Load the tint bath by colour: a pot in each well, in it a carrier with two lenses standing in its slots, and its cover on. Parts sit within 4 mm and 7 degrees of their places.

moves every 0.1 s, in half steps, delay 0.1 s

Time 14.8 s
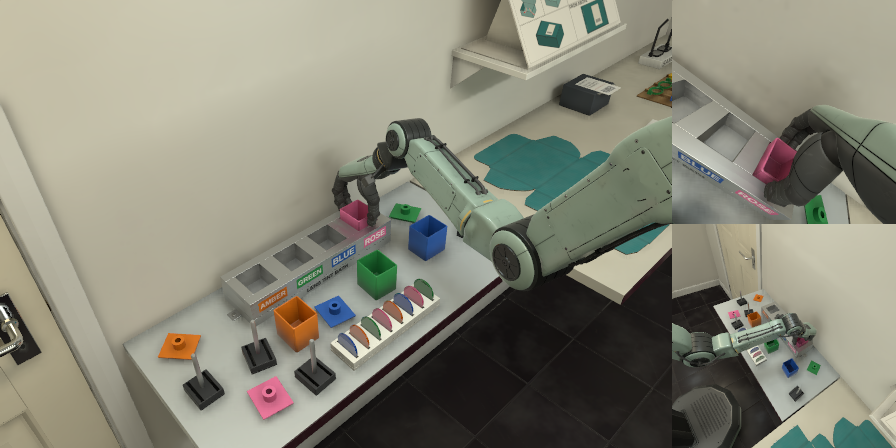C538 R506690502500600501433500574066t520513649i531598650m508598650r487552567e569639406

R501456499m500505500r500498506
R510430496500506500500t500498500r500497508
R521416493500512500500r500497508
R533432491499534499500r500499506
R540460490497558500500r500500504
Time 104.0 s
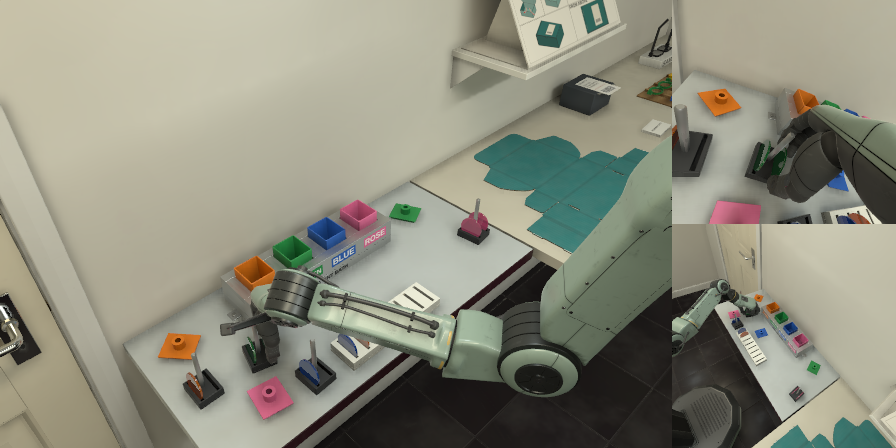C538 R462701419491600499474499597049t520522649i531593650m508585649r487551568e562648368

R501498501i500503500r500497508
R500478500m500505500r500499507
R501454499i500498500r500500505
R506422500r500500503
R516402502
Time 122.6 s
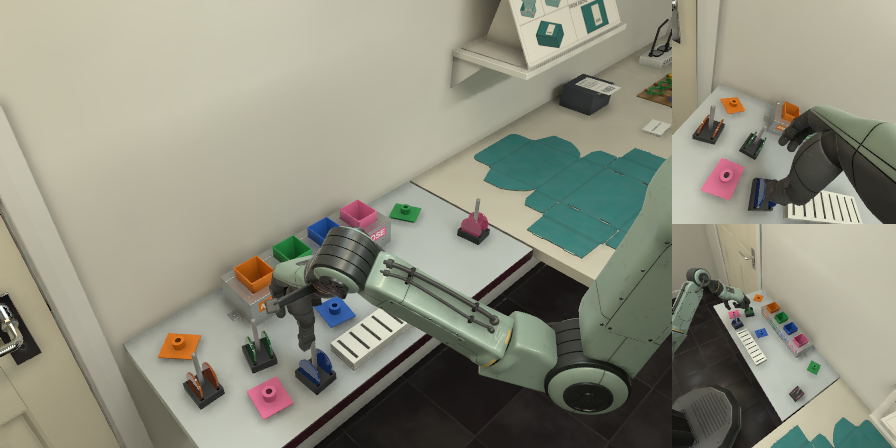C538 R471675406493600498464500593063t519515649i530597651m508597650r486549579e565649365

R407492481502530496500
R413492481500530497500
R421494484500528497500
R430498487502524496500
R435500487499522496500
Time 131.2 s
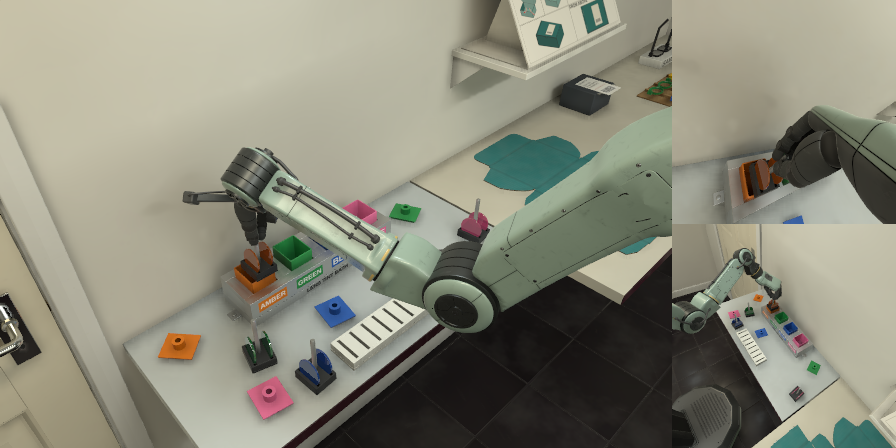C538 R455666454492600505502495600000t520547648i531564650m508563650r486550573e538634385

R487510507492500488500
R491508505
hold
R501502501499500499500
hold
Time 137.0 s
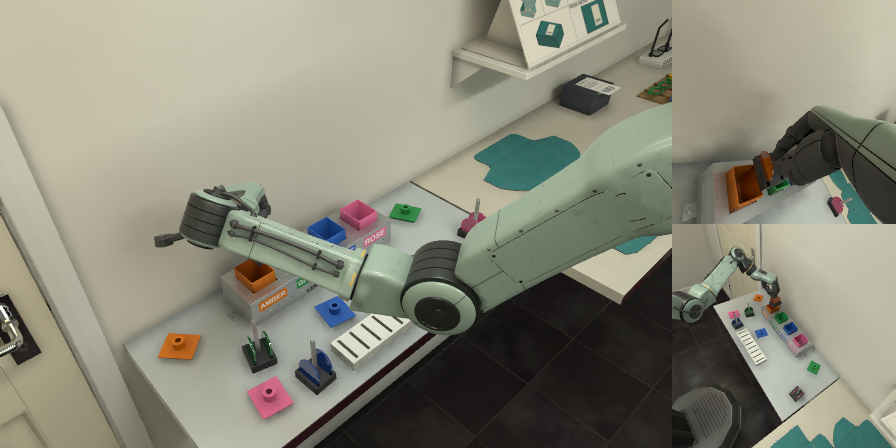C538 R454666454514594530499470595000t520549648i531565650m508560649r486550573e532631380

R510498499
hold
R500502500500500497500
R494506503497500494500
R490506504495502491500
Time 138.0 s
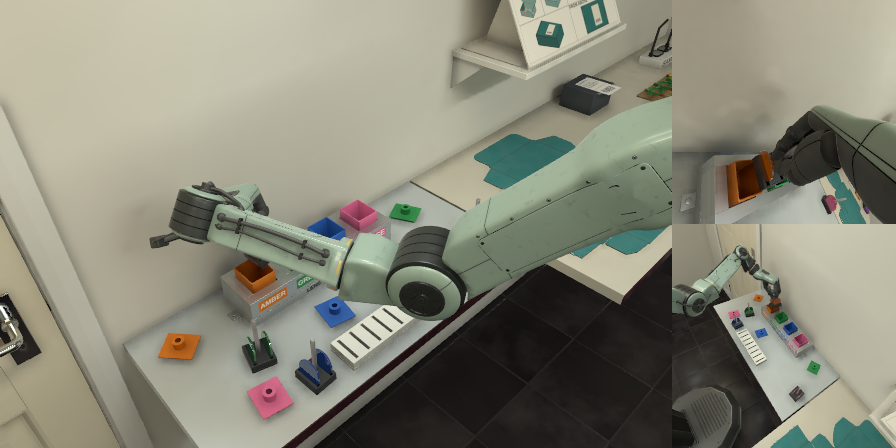C538 R453668455522594524498476597000t520549648i531565650m508560649r486550573e526626383

hold
R500502500
R499512499
R499522499501500499500
R499530499
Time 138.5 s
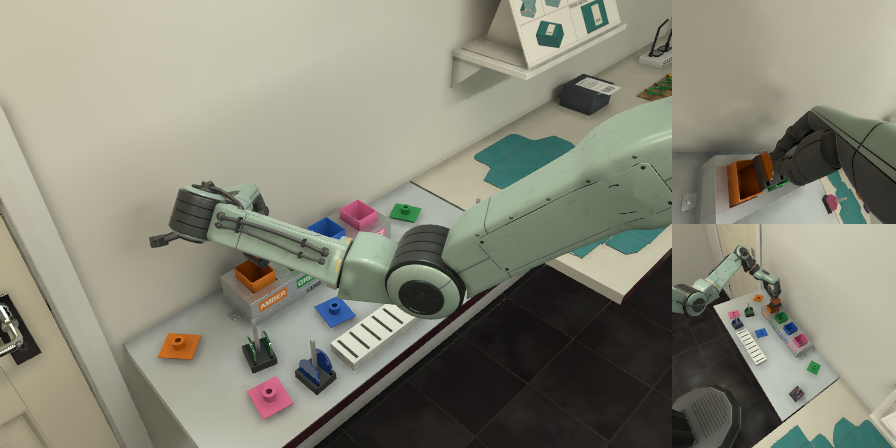C538 R453669454522594524498476597000t520549648i531565650m508560649r486550573e526626383

R499532499
R499534499
R499534499
R500536500
R503544503500500500500
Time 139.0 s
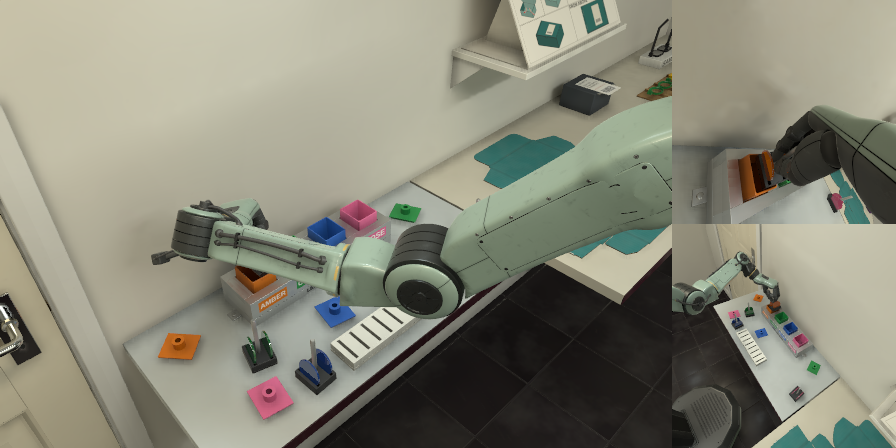C538 R452676454522594526498474596000t519549648i531564650m507558647r486550573e525624382

R503544503500500497500
R504542504500500494500
R506540506500500494500
R507540507499502496500
hold
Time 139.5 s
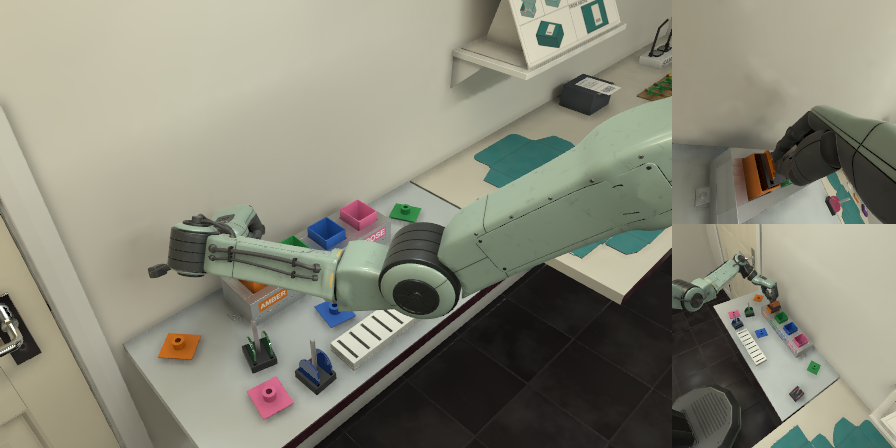C538 R451677453525592531496469595000t519550647i531563650m507555646r486550573e522622381

hold
hold
R510526510
R510516510
R507506510
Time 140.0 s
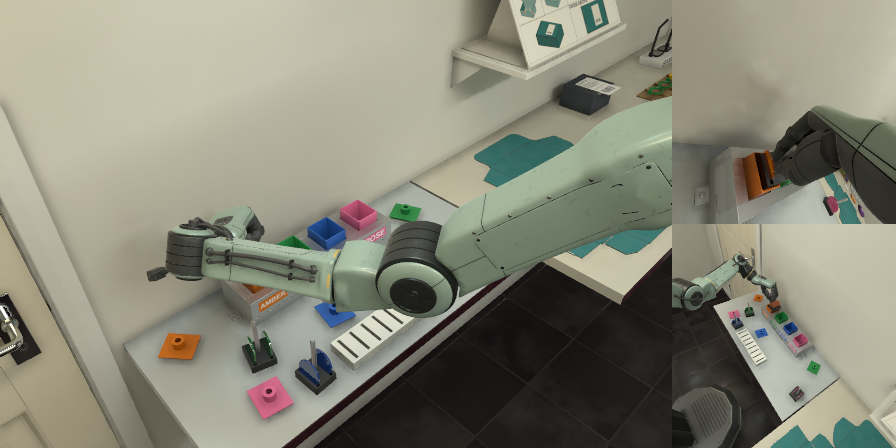C538 R451677452526591531496469595000t519550647i531563650m507555646r486550573e523623381

R508498509
R505490509
R503482506
R500474503
R500474500
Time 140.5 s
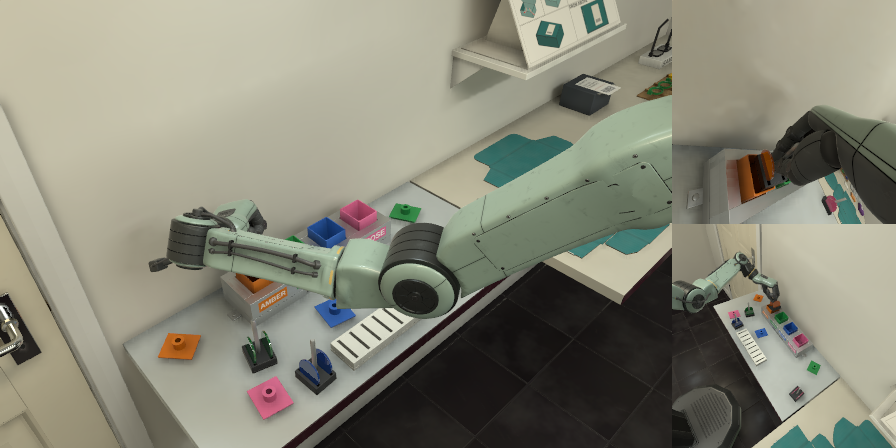C538 R452674454526592529497471596000t520550648i531564650m507559648r486550573e524624382

R500474497
R500474497
R499474499
R500474503
R501476501
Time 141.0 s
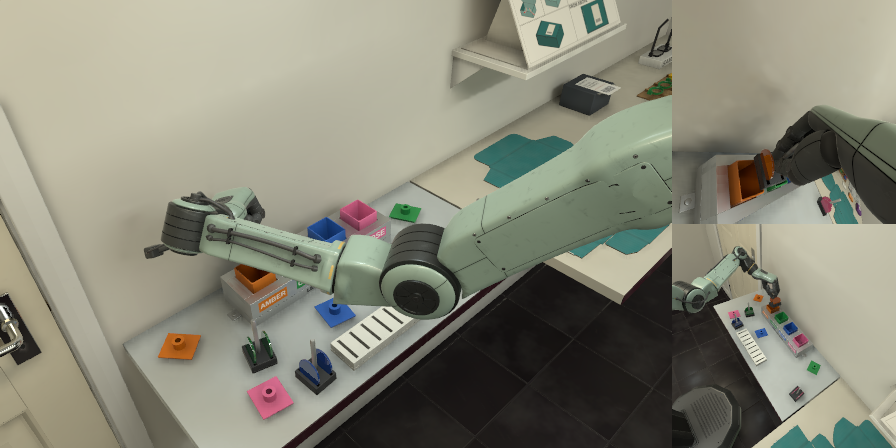C538 R452667453526592529497471596000t520550648i531564650m507559648r486550573e524624382

R500478500
R500486500
hold
hold
hold
hold
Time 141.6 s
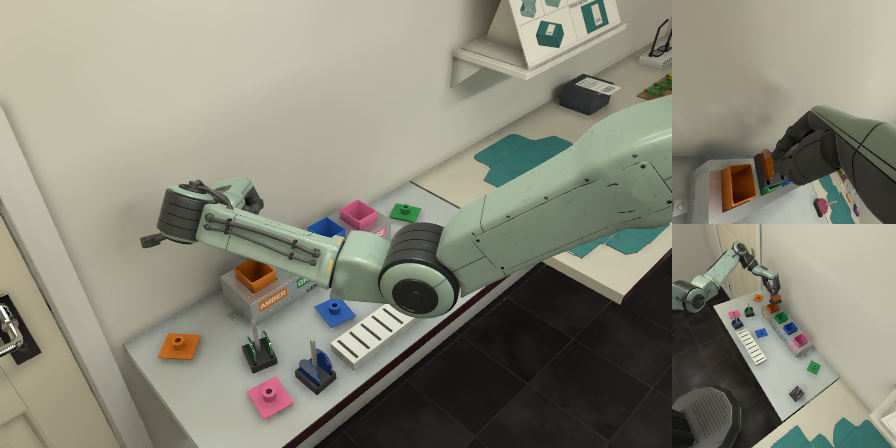C538 R452663454526592529497471596000t520550648i531564650m508559648r486550573e524624382

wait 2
R500500500504498499500
R500500500510496499500
R501502499516496499500
R501500499518496499500
R501502501516496499500
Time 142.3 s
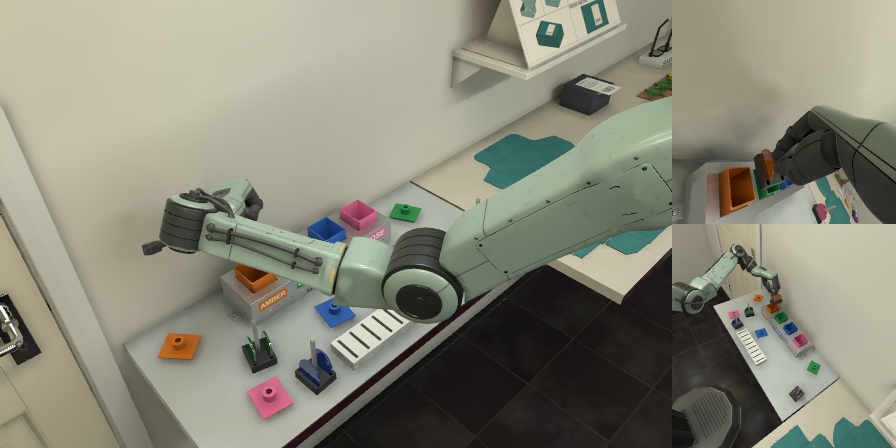C538 R452663454526589537494463593000t520550648i531564650m508559648r486550573e526626379

R501502501513496499500
R503502497510498502500
R506504494510498504500
R507508493510498507500
R507510493510500507500
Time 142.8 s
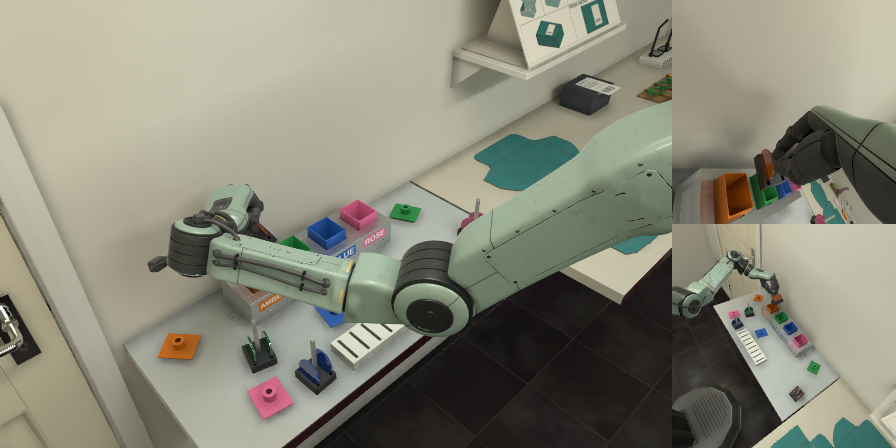C538 R453664454523585548492453588000t520550648i531564650m508559648r486550573e530630377

R504510496508500506500
R503506497
R504504499
R510502499
R511500500
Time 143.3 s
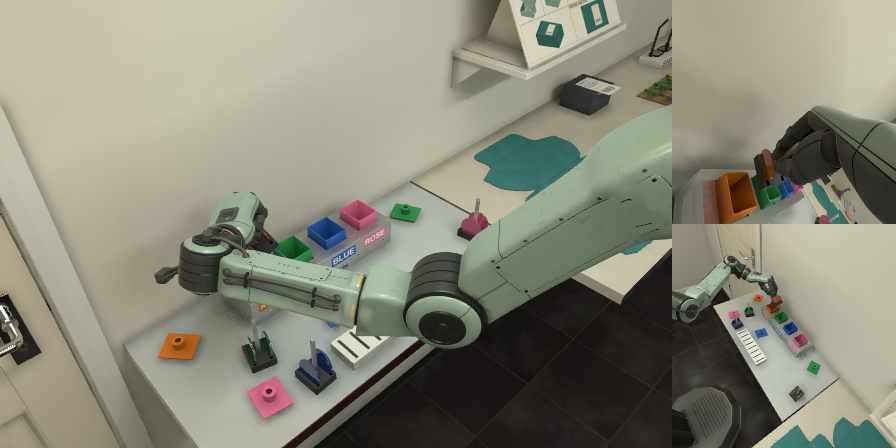C538 R454666453520583552494448585000t520550648i531564650m508560648r486550573e532632375

R510500499
hold
R500502500500500497500
R494504503497500494500
R491504503495502491500
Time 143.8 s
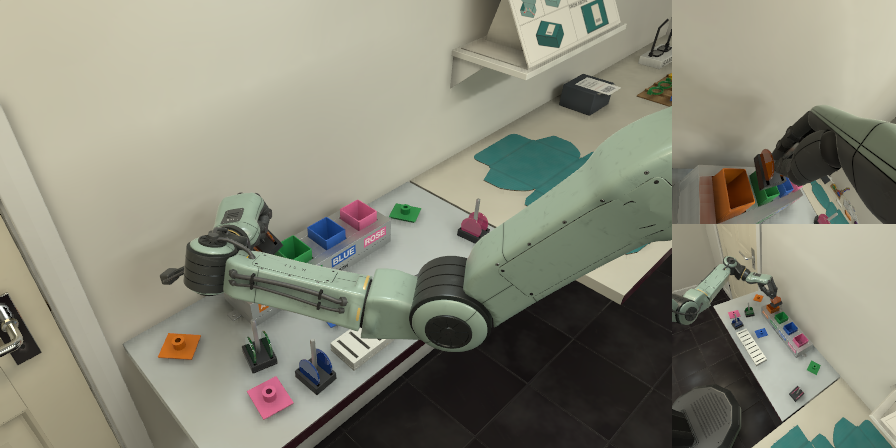C538 R455666453521583551493449586000t520550648i531564650m508560648r486550573e532632376

R489506505493502490500
R487508507493502490500
hold
R497500500499500499500
hold
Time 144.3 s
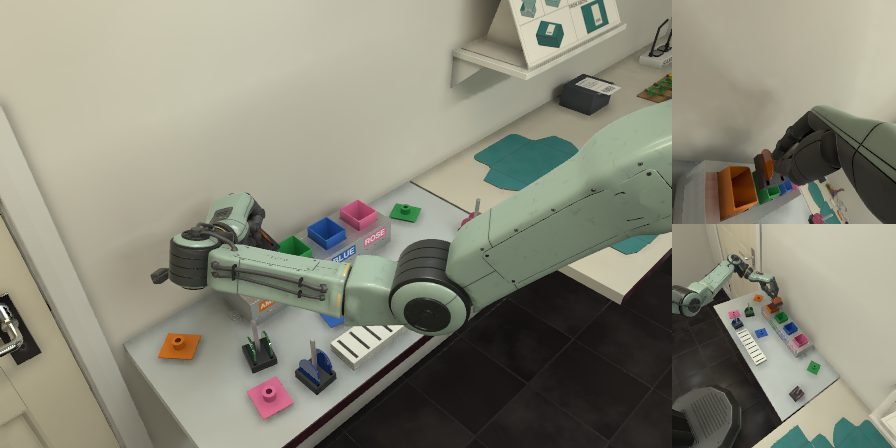C538 R453668454528584547491454588000t520550648i531564650m508560648r486550573e527627378

hold
R500510500
R500524500
R497532500
R497534500
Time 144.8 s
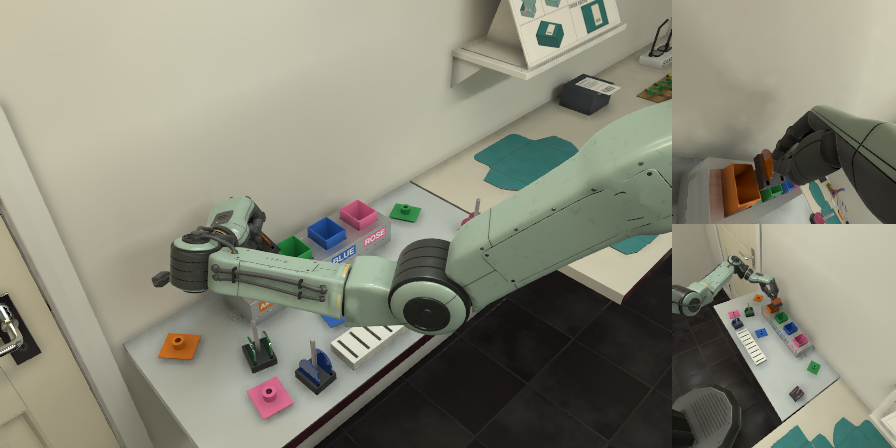C538 R453671454528584547491454588000t520550648i531564650m508560648r486550573e526627378

R499534499
R499534499
R497540500500500500500
R496544504
R497542506499500496500i499497499
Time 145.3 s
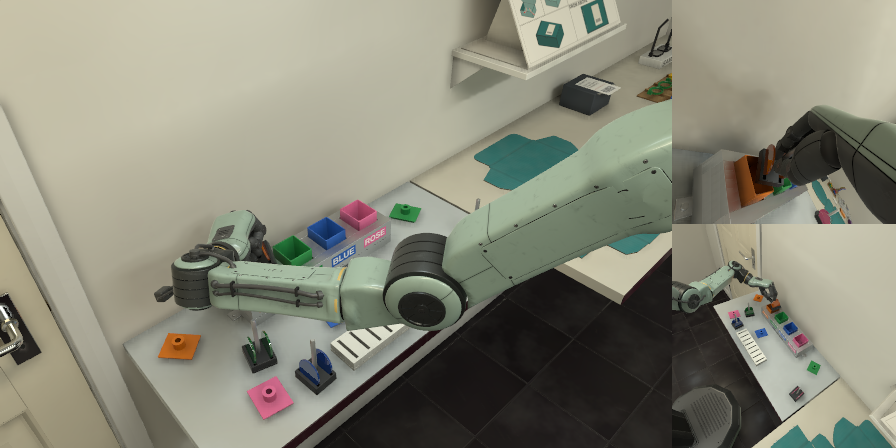C538 R452677453528583549492451587000t521549648i531565650m507557646r486550573e523623378

R497540506500500494500
R498538507499500496500
R498536507499498496500
R500528508497498497500
R501524507
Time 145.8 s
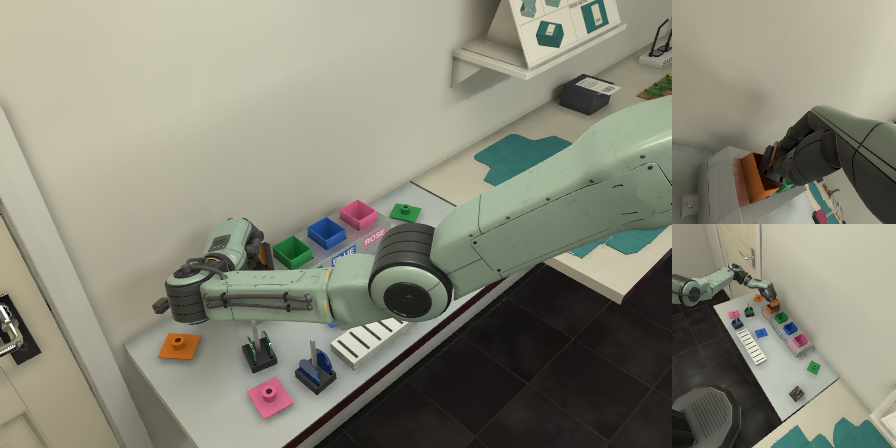C538 R451679452531580552490448585000t521549648i529563649m507556646r486550573e519620378

hold
hold
R496506504500500500500
hold
hold
R498506504
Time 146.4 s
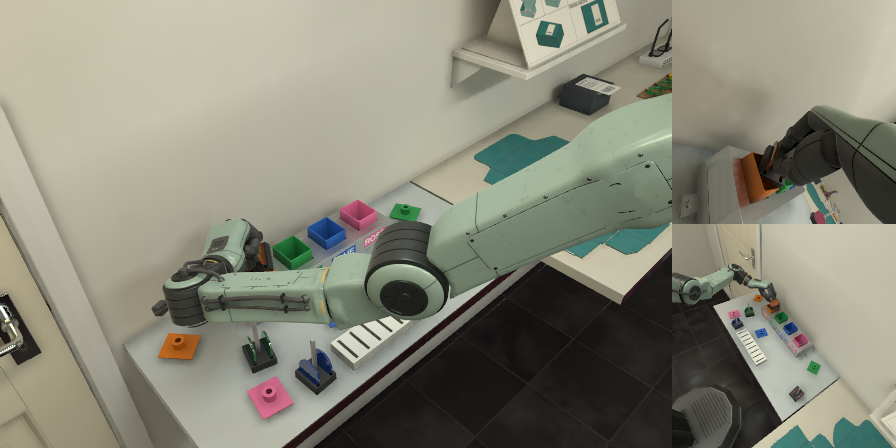C538 R451679453532579552490448585000t521549648i529563649m507556647r486550573e519620377

hold
hold
R498498504
R498490504
R498482504
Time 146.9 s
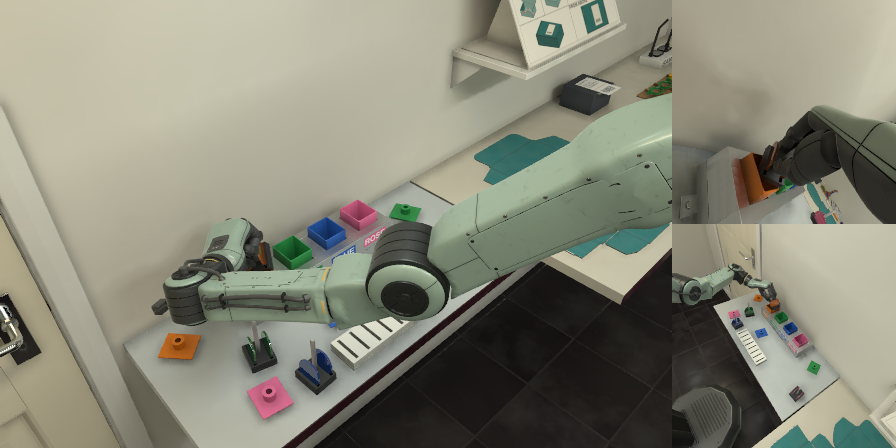C538 R451679453532580552490449585000t521549648i530564650m508557647r486550573e520621377

R500478500
R501476499
R501478499
R500488500
hold
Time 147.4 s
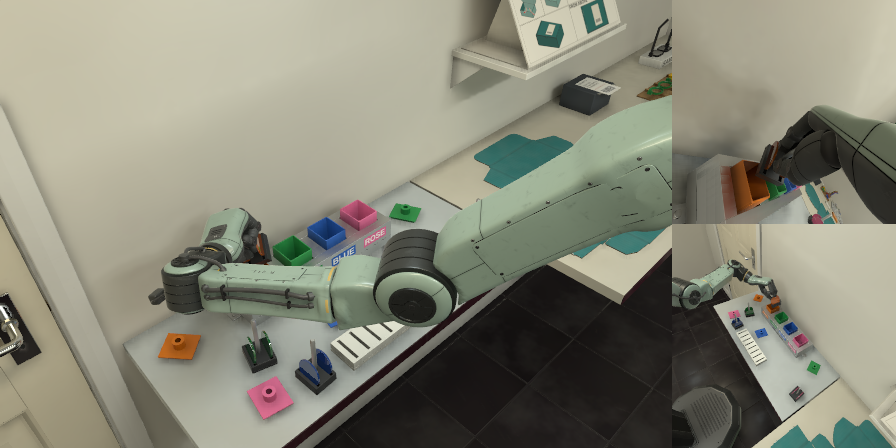C538 R451673453531580552490449585000t521549648i530564650m508558647r486550573e522623377

hold
hold
hold
hold
hold
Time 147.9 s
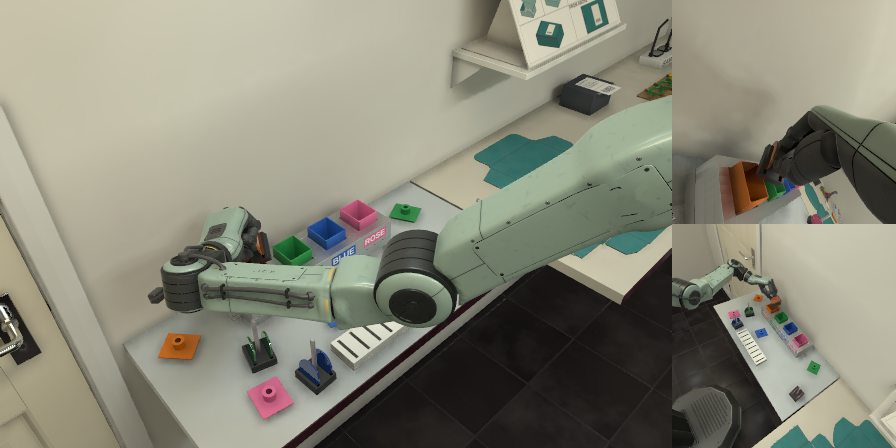C538 R451673453531580552490449585000t521549648i530564650m508558647r486550573e522623377

R500498500497498500500
R503496500493494501500
R506494500490492504500
R506492500486488505500
R504492502483484505500
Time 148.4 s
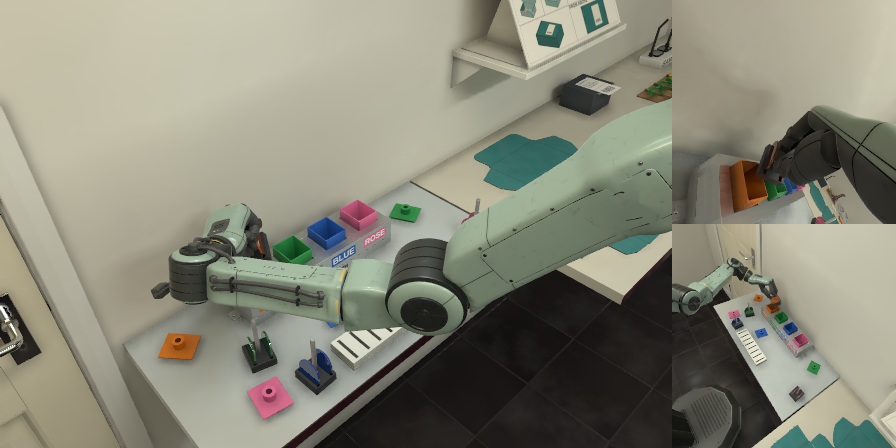C538 R451672453526584547485455588000t521549648i530564650m508558647r486550573e528628377

R506492500480480508500
R507492502477478511500
R507494504476478509500
R507496504474476508500
R506498506473476509500
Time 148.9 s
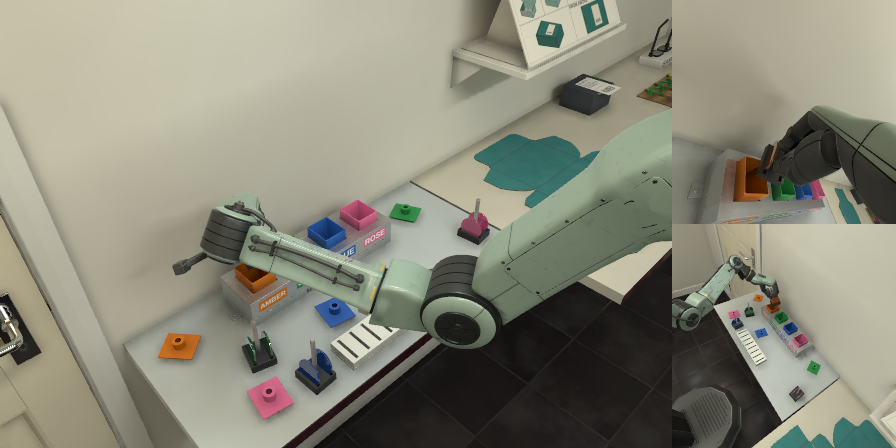C538 R452671453511595531469474591000t521549648i530564650m508558647r486550573e540636379

R506502506474476511500
R504506507474476511500
R504510507476478509500
R504510507477480508500
R503512506480484508500
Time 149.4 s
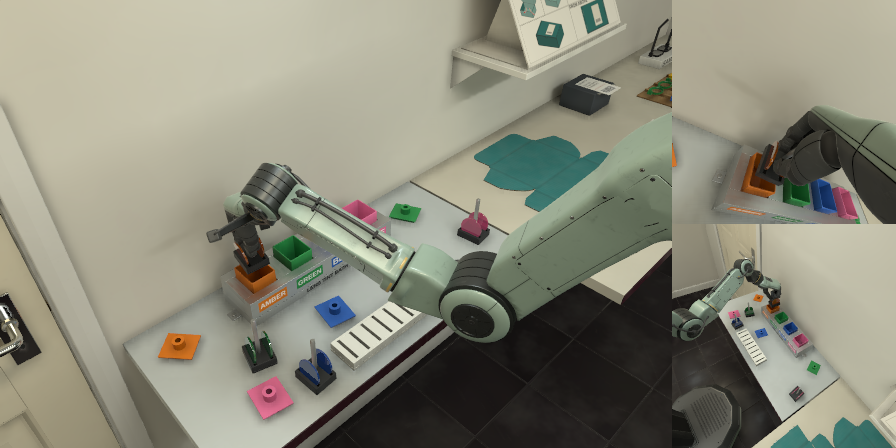C538 R453673453498600508451492587000t521549648i530564650m508558648r486550573e546639385

R503510506484486507500
R503508503490490504500
R501504501494494503500
R500502500496498501500
hold
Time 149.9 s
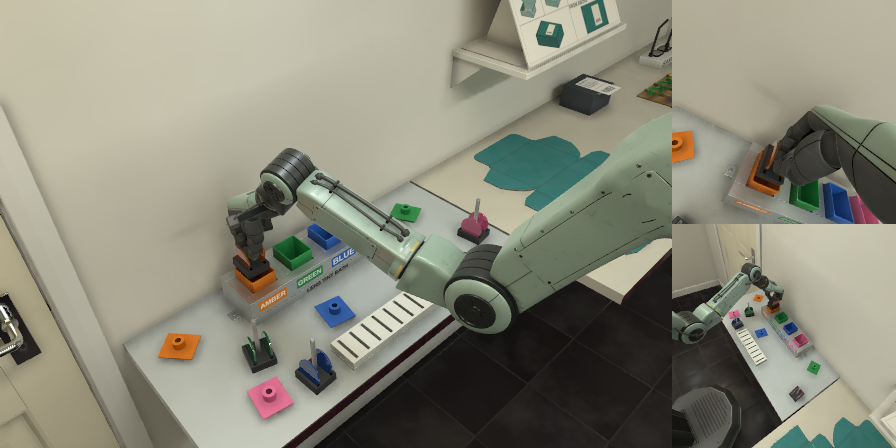C538 R453675454494600498444498583000t521549648i530564650m508558648r486550573e548639388

R500500500
hold
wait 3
R503500497
R506502497503500500500
R506504497
